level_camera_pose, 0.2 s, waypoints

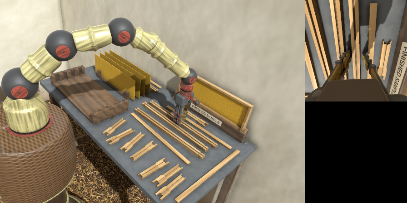R 227 871 1077, 0 100 0, 72 0 69, 42. Base. Camera 895, 5 58 82, 100 -8 0
R557718519500600500572500569042 B500500500

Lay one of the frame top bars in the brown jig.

R556717519
